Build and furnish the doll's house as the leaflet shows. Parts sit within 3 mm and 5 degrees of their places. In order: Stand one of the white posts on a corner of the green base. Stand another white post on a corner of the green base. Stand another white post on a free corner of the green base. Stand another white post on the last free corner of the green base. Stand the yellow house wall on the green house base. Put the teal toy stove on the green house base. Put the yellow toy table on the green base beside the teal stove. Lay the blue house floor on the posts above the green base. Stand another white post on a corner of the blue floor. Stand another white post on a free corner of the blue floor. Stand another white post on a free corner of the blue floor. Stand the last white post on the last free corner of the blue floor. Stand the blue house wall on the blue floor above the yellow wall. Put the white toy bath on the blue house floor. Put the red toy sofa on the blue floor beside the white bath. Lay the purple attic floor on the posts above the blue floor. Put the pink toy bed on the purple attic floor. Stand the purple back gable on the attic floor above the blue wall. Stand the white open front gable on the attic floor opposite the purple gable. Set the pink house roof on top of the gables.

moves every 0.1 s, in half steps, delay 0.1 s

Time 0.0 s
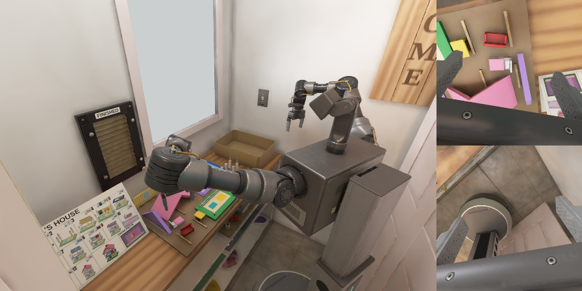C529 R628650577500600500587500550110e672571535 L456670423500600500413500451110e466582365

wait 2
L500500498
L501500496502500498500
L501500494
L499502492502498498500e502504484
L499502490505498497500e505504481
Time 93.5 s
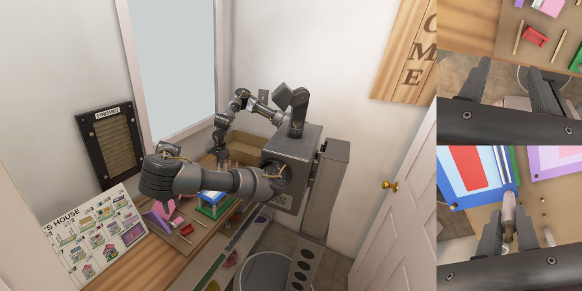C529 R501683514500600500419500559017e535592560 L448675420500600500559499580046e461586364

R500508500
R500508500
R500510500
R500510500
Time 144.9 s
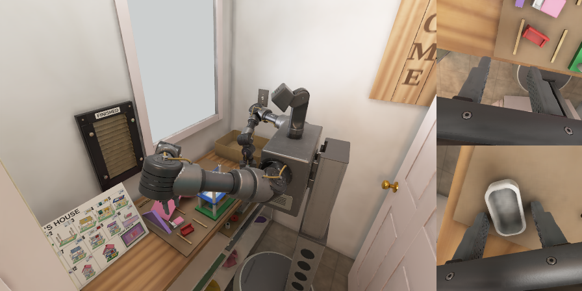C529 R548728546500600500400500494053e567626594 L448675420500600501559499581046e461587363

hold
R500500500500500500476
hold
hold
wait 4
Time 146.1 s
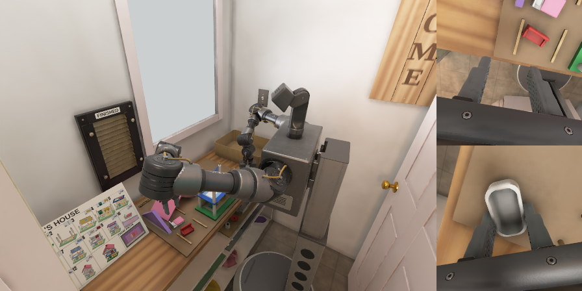C529 R548727546500600500400500494035e567625594 L448675420500600500559499581046e461587363

R478438485500508500500
R465418475500514500500
R454406469500518500500e456412467
R449404464500520500500
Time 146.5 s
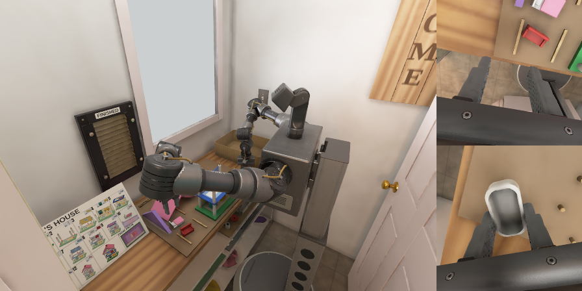C529 R543714542500600500400500501035e563616592 L448675420500600500559499581046e461587363

R445404461500520500500
R445404461500520500500
R443402463500520500500
R445404463500520500500
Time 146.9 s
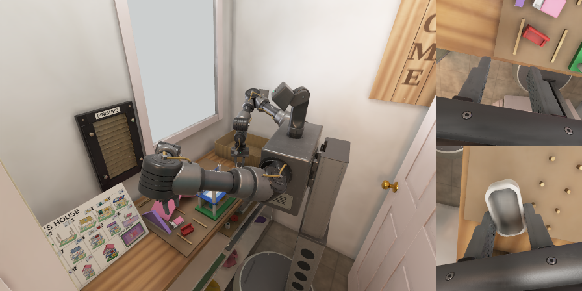C529 R530691534500600501402500517035e554594581 L448675420500600500559499581046e461586363

R444408457500520500500
R441416449500520500500e478432444
R439430436498518500500e468444432
R437444422498518500500
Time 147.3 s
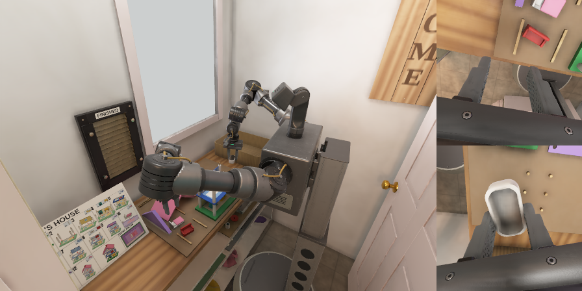C529 R518674523500600501405500531035e549580570 L448675420500600500559499581046e461587363

R439466410500520500500
R440484404500520500500
R442496400500520500500
R442500400500520500500
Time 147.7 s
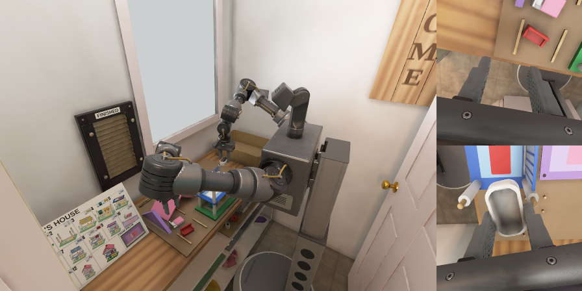C529 R506669506501600501410500543035e539577557 L448675420500600500559499581046e461586363

R444510399500520500500e446512403
R447524405500518502500e451520406
R457554421500516502500e453542422
R468580443500514502500e457562447
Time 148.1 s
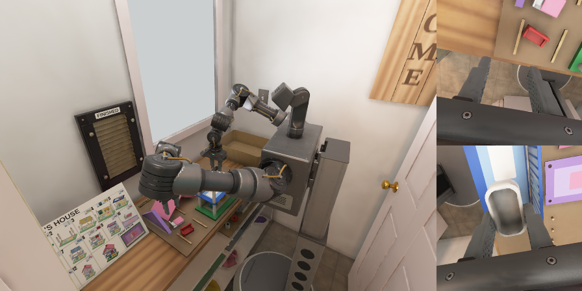C529 R495672486501600501417500555035e528580536 L448675420500600501559499581046e461586363

R482598471e464572468
R493602491e472572486
R500582500
R500554502
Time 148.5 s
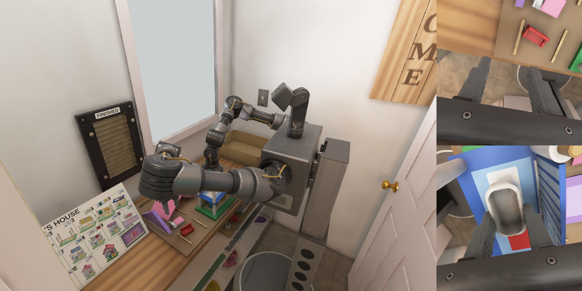C529 R491693480501600501419500559035e519597527 L447675420500600500559499581046e461586363

R500528502
hold
hold
hold
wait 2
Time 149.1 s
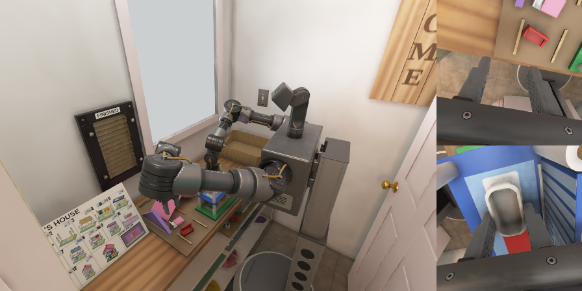C529 R491697480500600501419500559035e518599527 L448675420500600501559499581046e461586363

R502498500
hold
hold
R500500502
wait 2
R502506500
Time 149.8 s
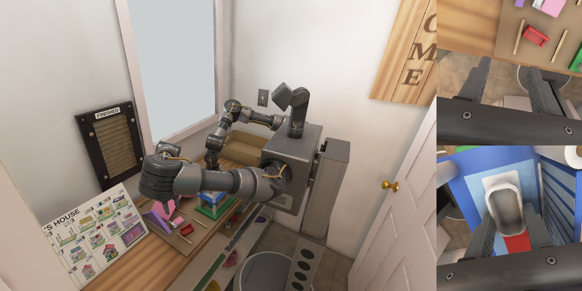C529 R491697480500600501419500559035e518599528 L448675420500600501559499581046e461586363

R502510498
R502514498
R500514500
hold
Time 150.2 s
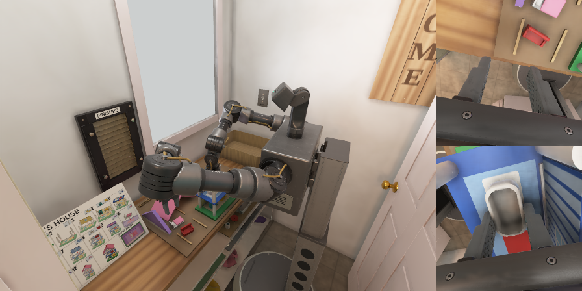C529 R492699480500600501419500559035e518601527 L448675420500600501559499581046e461586363

hold
hold
R502500500
R500502500500500500512
R500502500
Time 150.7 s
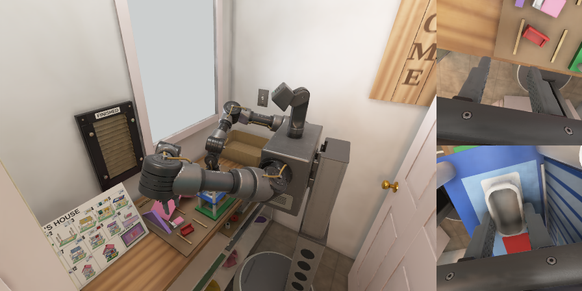C529 R492700480500600501419500559035e518602527 L448675420500600501559499581046e461586363

hold
hold
R500496500 L502502500500500500504
R502484500 L505512505500502500500
R502464500 L509526509500506500515
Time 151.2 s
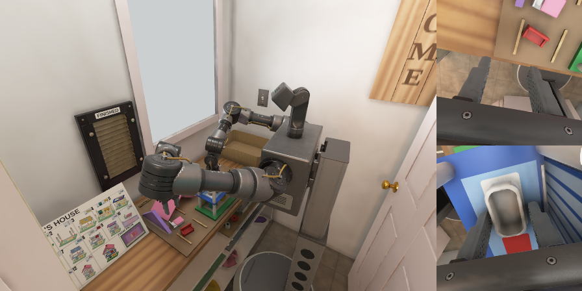C529 R492700480500600501419500559047e517602527 L448675420500600501559499581046e461586363

R500436500 L513548518500510500500
R500412502e521434507 L519568525500514500513
R506400513e530422517 L524584530500516500500
R516400531500500500496 L526590532500518500508e468566540
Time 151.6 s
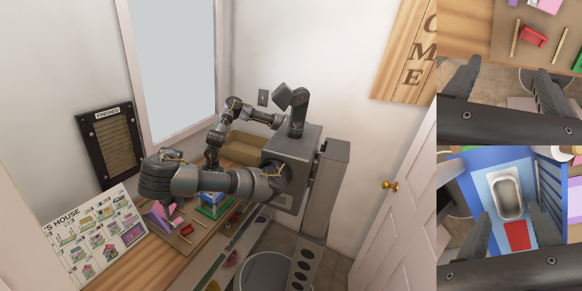C529 R492688480500600501419500559047e520593528 L450685423501600500564499577074e458591368

R528418557 L527594534500518500500e469570544
R539446581498500498494 L527592534502518500500
R546476596 L526586532502518500500
R549494602 L522578530500516500500
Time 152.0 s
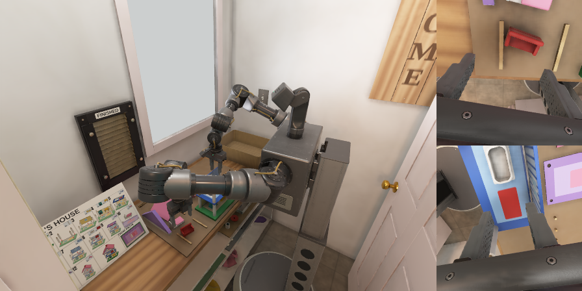C529 R498671493500600500419500559041e531580544 L456706431501600500575499567082e451607380

R549506604 L515560520500510500500e489548533
R547508602 L508538511502506502500e495536518
R550506600 L503520505
R550504598e567500579 L502506500500502500500
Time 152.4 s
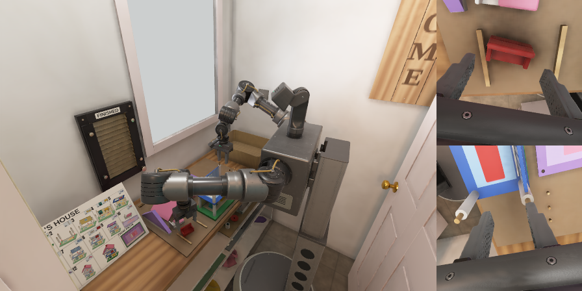C529 R507671512500600500419500559041e540580560 L459717435501600500579500561082e449614384

R549506602e573500578
R548506600e576504572 L502498500500500500500
R549506602e582510571
R549506602e585512565
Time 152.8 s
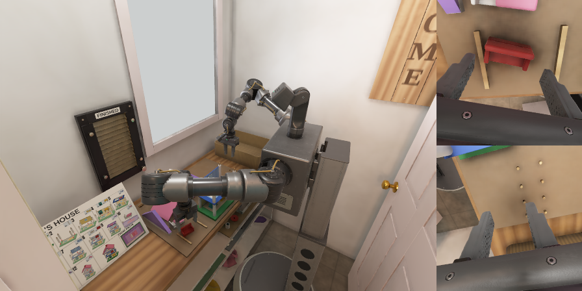C529 R517673533500600500419501559041e555581576 L459718435501600500580500561082e449615385

R549506602e586516559
R550506600e589516554
R548506600e590518548
R547506602e591522544
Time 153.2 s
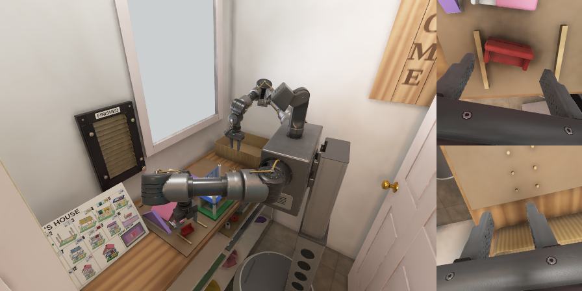C529 R529674556501600500419501559041e578585591 L459718435500600500579499561082e449615384

R546504598e586520535 L500500500
R543504589e577518528
R532504568e556514518
R521502546e539508512
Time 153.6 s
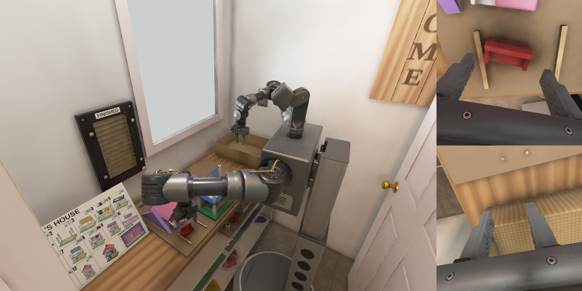C529 R538675576501600500419501559041e594590597 L459718435500600500579500561082e449615385

R509502522502500500500e518502505
hold
hold
R500498500
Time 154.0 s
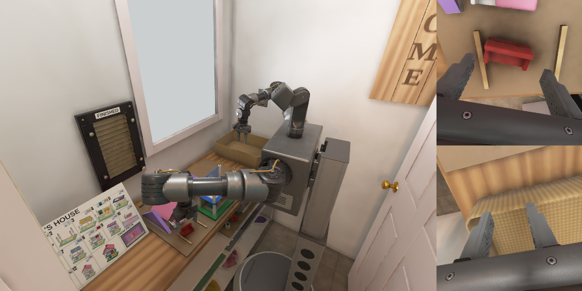C529 R540675580500600500419500559041e596590597 L459718435500600500579499561082e449615385

hold
L500506500
L496516499
L494528499
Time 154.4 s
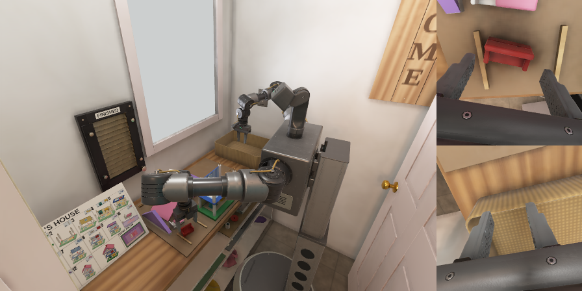C529 R540675580500600500419500559041e596590597 L459719435500600500579500561082e449616385

L496536499
L498534500
L498526502
L500514502
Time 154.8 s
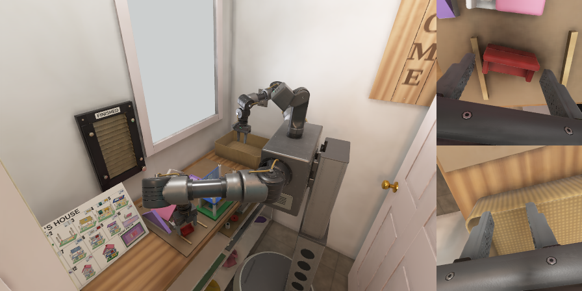C529 R540675580500600500419500559041e596590597 L458725435501600500579499561082e449620386

L502506500
hold
hold
L498500500500500500476
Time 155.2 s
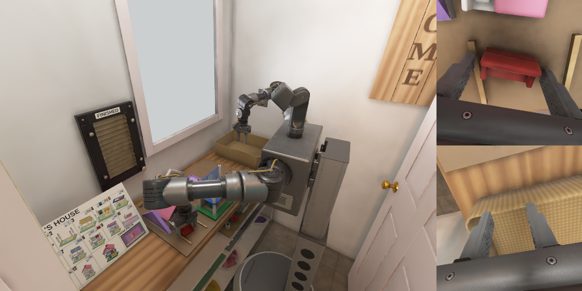C529 R540675580500600500419500559041e596590597 L458727435500600500579499561082e449621386

hold
L500500500
hold
hold
L500500500500500500493
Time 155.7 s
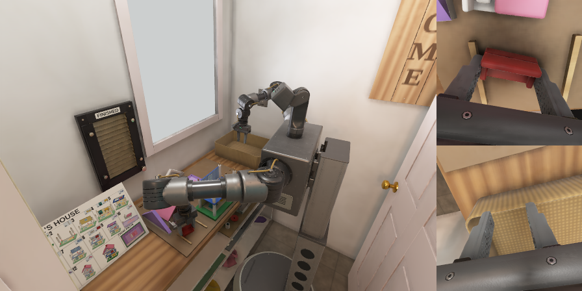C529 R540675580500600500419500559041e596590597 L458727435501600500579499561064e449621386

L500490500500500500504
L500474500
L500450500
L502422498
L502400502
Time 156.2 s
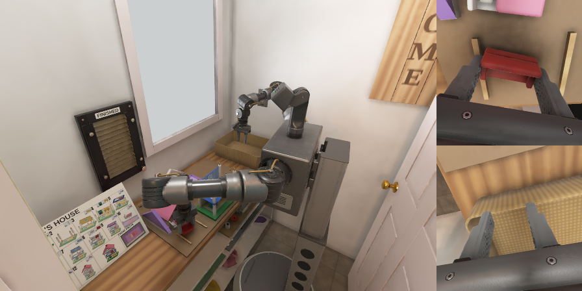C529 R540675580500600500419500559041e596590597 L458720435500600500579499561064e449615384

L507392507e510422487
L517398521500498500500e511424508
L530406541500492500500
L545426563498488500500
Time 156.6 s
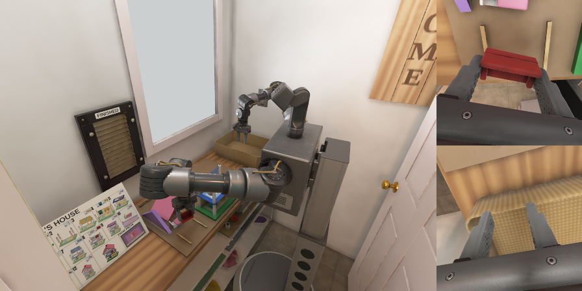C529 R540675580500600500419500559041e596590597 L460698437500600501579499562064e451600385

L557454579498488498500
L566474589498488498500
L567484591500488500500e510478609
L567486591502488500500e518480610
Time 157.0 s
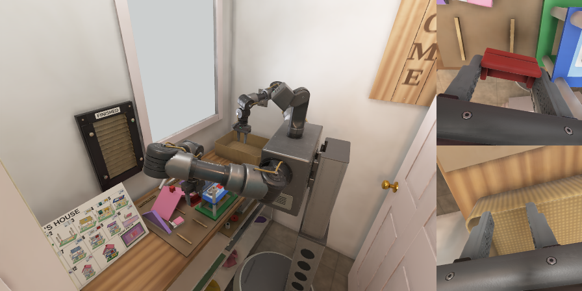C529 R540675580500600500419500559041e596590597 L471689452500600500574500568064e452595399

L567486591502490500500e523484606
L567486591500488500500e527490605
L567486591500488500500e535492604
L566490589500488498500e542492599
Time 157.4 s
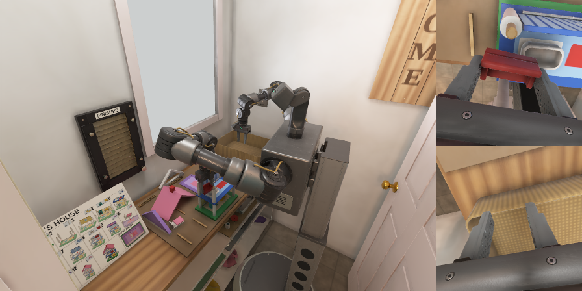C529 R540675580500600500419500559041e596590597 L485686470500600500568500574064e457591423

L567494591500488498500e546498598
R500500498 L563510582502490500500
L552536570502492500500
L535552550
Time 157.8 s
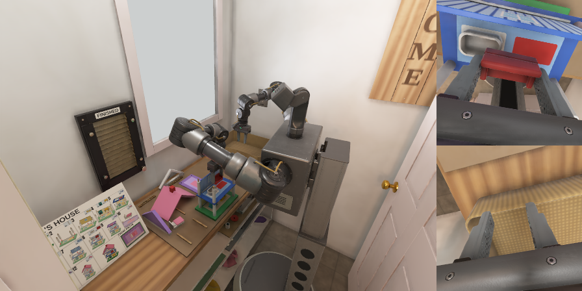C529 R540675580500600500419500559041e596590597 L500687491500600500561500580064e468594447

L517550525
L505534507
L500516498
hold
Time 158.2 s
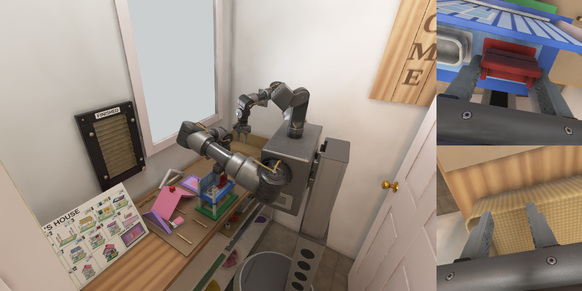C529 R540675580500600500419500559041e596590597 L504696496500600501560499580064e469600452

hold
hold
L495502503
L493506505
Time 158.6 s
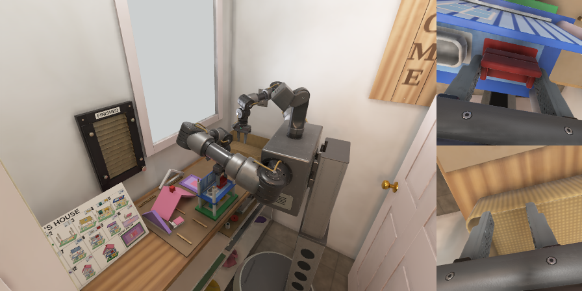C529 R540675580500600500419500559041e596590597 L504696495500600501560499580064e469600452

L493510503
L498510500
hold
hold
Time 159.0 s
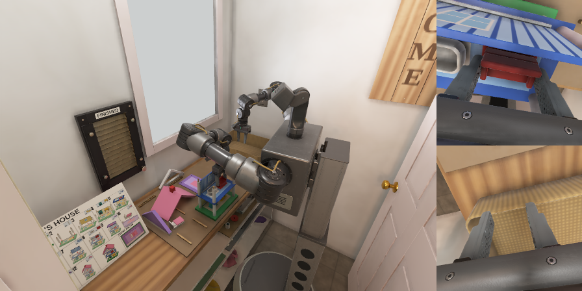C529 R540675580500600500419500559041e596590597 L503698496501600501560499580064e469601452

hold
L500500500
L500502500500500500511
hold
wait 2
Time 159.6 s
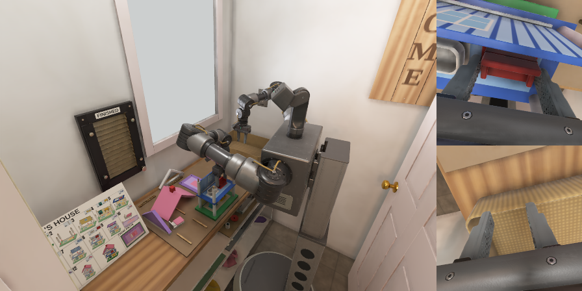C529 R540675580500600500419500559041e596590597 L503698496501600501560499580074e469602452

R498500500 L500498500
R487508494 L500484500
R472516486500500500504 L500462500
R451530475 L498434500
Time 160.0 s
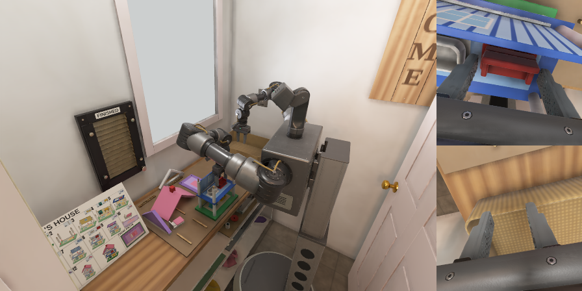C529 R538677579500600500419500559044e593590597 L503694496500600501560499580075e469599451

R433540464500500500504 L496412499500500500493e511432481
R419548458 L483400504e512422473
R414552455 L466408509500500500468
R414554455 L438452519
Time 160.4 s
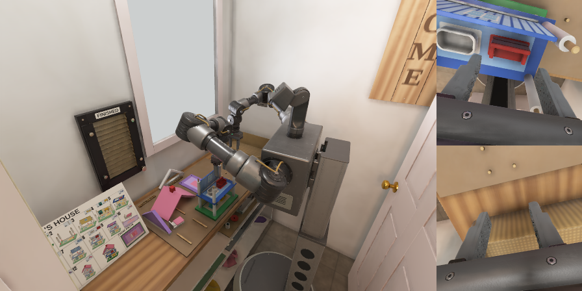C529 R522686571501600500419501559048e574594593 L499676497500600501560499580054e471585446

R412554454 L413502529498500500460
R409554456e406532454 L400542532498500500470
R409556456 L402558532500500500475
R411554456 L407562529
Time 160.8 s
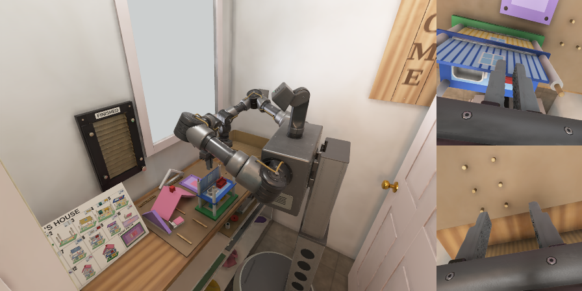C529 R506696563501600500419501559048e558600586 L483679503501600500560500580004e470587446

R414550455 L409562529
R414550455 L409564529
R413552457 L411568529
R417552459 L417576528
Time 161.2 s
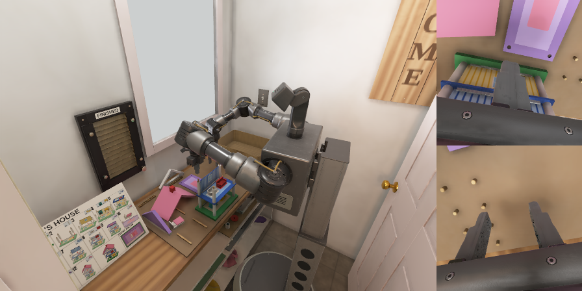C529 R485709553501600500419501559048e537611570 L462693509501600500560499580000e469601452

R425550462 L428586524
R448542472 L449594517
R472532486 L468594511
R490518497 L485578508
